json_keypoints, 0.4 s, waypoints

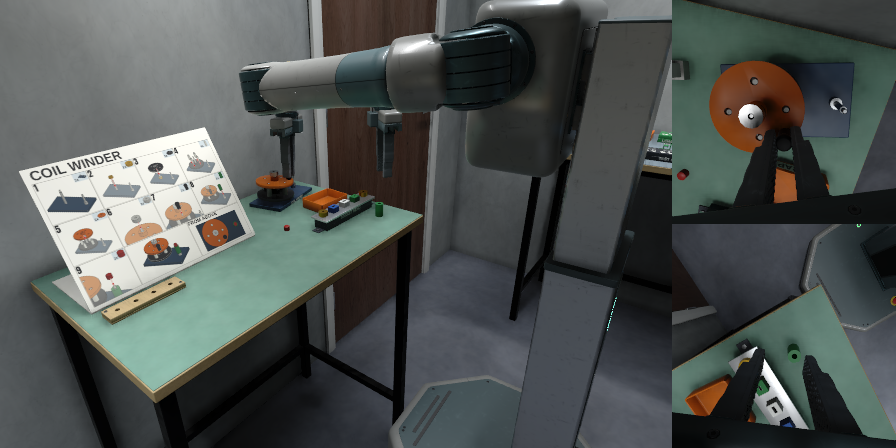R 409 -65 126, 0 0 -100, -76 66 0, 45. L 696 10 89, -1 7 -100, 32 -95 -7, 17. Base. Camera -195 936 514, 56 -71 -43, -80 -60 -3
{"right": {"points": [408.5, -65.8, 246.4, 433.5, -86.9, 126.4, 384.2, -44.1, 126.4]}, "left": {"points": [697.9, 1.0, 208.9, 702.2, -7.5, 87.9, 690.6, 27.1, 90.6]}, "base": [0.0, 0.0, 0.000]}

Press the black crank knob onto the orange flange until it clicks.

{"right": {"points": [410.5, -65.5, 245.9, 435.3, -86.8, 125.9, 386.0, -44.0, 125.9]}, "left": {"points": [697.9, 2.7, 207.3, 698.6, 1.8, 86.8, 692.1, 21.3, 88.4]}}
